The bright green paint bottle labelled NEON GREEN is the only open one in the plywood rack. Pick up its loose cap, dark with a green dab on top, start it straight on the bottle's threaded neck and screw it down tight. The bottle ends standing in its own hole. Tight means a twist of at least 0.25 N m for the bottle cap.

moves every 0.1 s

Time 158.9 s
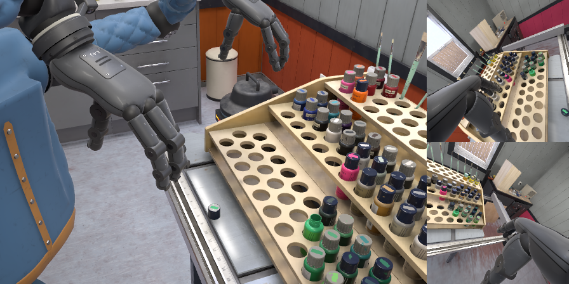C533 R479572357500600500591500458096t517487622i529606624m506607625r482607621e421533297 L521578451500600500409500542096t517513622i529394623m506393625r482393621e469577515

R498499499 L498498499
hold
Lr501511502
Lr504542495
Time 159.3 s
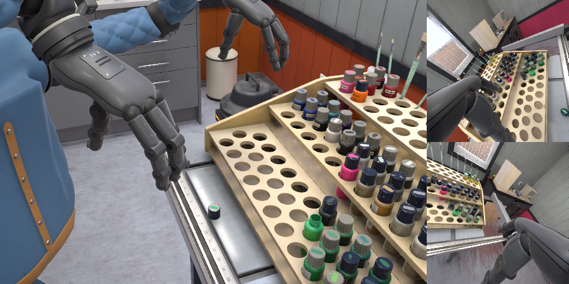C533 R479572357500600500591500458096t517487622i529606624m506607625r482607621e421534297 L521578451500600500409500542096t517513622i529394623m506393625r483399622e469577515

Lr505564468
Lr504554450
Lr501527455
hold
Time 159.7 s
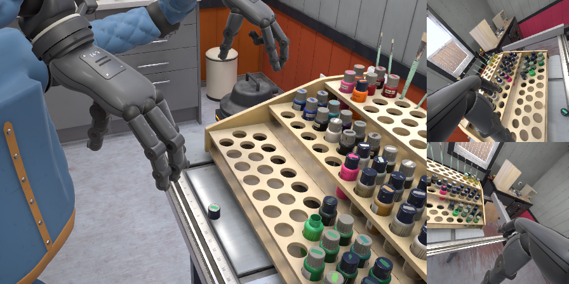C533 R479572357500600500591500458096t517487622i529606624m506607625r482607621e421534297 L521578451500600500409500542096t517513622i529394623m506393625r487460574e469577515

Lr500501492
Lm500501500r500499494
R499502500503500498500t500506502i499494501m500494500r501494500 L497502498500501499500t500494502i499506501m500506500
R500507500506500496500t500511502i499489501m500488500r501488500 L495508495500503499500t500489502i499511501m500512500r500499497
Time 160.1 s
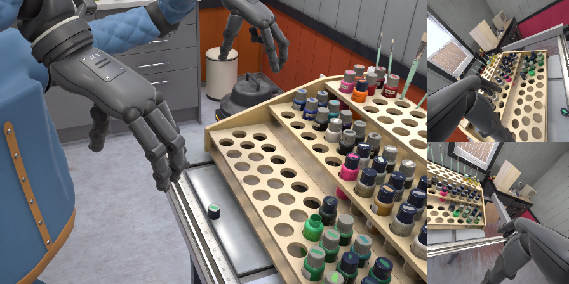C533 R479573357502600503591500458096t517490623i529602624m506604625r482604621e421534296 L521579450500600500410500543096t517511623i529398624m506396625r487460567e468577515

R501513500510500494500t500511501i499489501m500488500r501488500 L493513491499506499500t500488502i499511501m500512500
R503517499514501492500t500512500i499488500m500488500r501489500 L492518488498507499500t500488500i499512500m500512500
R503519500516501491500t500510500i499488500m500488500r501488500 L491521486498508499500t500490500i499512500m500512500
R503520500516500490500t500511500i499489500m500488500r501488500 L490523486498509498500t500491499i499511500m500512500
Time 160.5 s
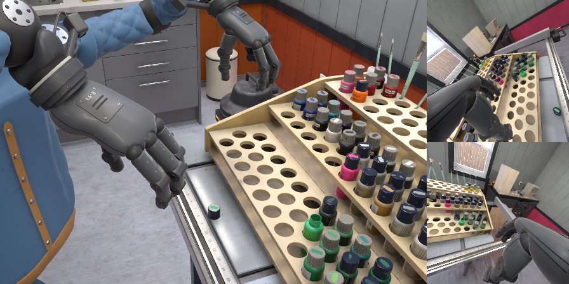C533 R481579358511597520590499457070t517503624i527589625m506590625r484590621e419543287 L518587446501600498414502551070t517497624i527411625m506410625r487460567e463576519

R503521501516500490500t500512500i499490500m500488500r501488500 L490524486498510498500t500489500i499511500m500512500
R503522501516501490500t500507500i500498500m500499500r500495500 L490524485498509498500t500488500i499511500m500512500
R504522500516501490500t501520498i499490499m500496499r500496500 L490523485498509498500t500489500i500505500m500505500
R504522500516501491500t500501500i500498500m500498500 L490524485499510499500t500497500i500505500m500505500
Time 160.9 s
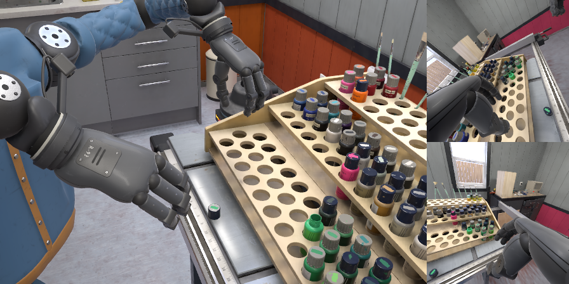C533 R484590359526585546590496456044t517519623i526578625m506582624r484580621e416557278 L514599438504600495424506564043t517483624i526424625m506424625r487460567e458573522

R503521500516501491500t500506499i500494499m500495499 L490524485498510499500t500498500
R504521501516500490500t499494500i500502500m500498500 L490524485498509498500t500501500i500501500m500501500
R504522501516500490500 L489524486498509498500t500490499i500505499m500505499r500500499
R503523501516501490500 L490524485498509498500t500498500i500501500m500501500r500501500
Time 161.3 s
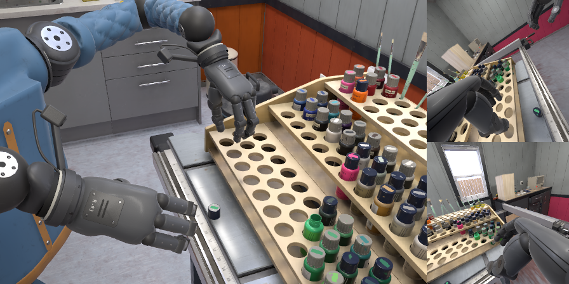C533 R487599360537567564589495454045t517516623i526578624m506579624r485579621e412574272 L511610432505599492434510574036t517480623i526427624m506427624r487460566e457573523

R503523501516501490500 L490524485498509498500t500492499i500504499m500504499r500500499
R504522501516501490500 L490524485498509499500t500502500i500498500m500498500r500500501
R503518501514500492500 L491519488499508499500
R502512501509500494500e488542505 L494512492499506499500
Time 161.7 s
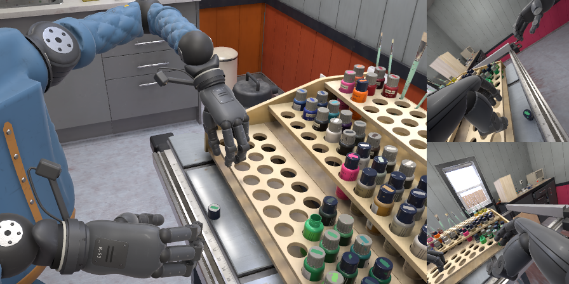C533 R489607362544548576588495453046t517516623i526578624m506579624r485579621e407594270 L508619426506599489443512581035t517479623i526427624m506427624r487460567e459576522

R501507503506500496500e489553513 L495508494499504499500
R500507502506500496500e484565521 L496508495499503499500
R501507501506500496500e481566528 L496508495500503499500
R501508499506501496500e479561533 L496508495500503499500
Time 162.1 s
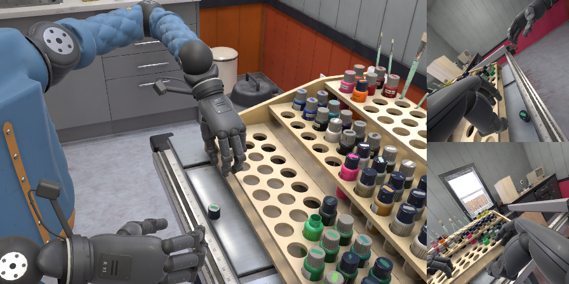C533 R490611363546537580588494452046t517516623i526578624m506579624r485579621e400619278 L507624424507599488448514584037t517480623i526426624m506426624r487460567e460578521

R502512500508501495500e475560542 L495510493499504499500
R503516500510501494500e472556546 L493513492499505499500
R503517501512501494500e473545544 L494514492499505499500
R503519502514501492500e474535541 L494513491499505499500
